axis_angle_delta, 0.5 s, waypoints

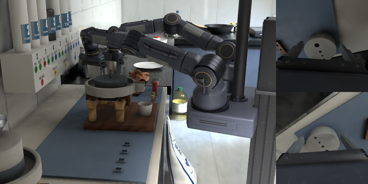R 658 -72 82, 2 17 -98, -99 13 0, 110. L 678 49 94, -2 -18 -98, 99 -12 0, 110. Base. Camera -246 1548 565, 40 -87 -30, -91 -42 0

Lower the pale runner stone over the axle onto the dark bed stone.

right position: -0.1 0.1 0.1; rotation: -0.43 -0.46 -0.78 0.4
left position: 0.0 0.1 -1.3; rotation: -0.52 -0.85 -0.08 0.3
base: 0.0 0.0 0.0
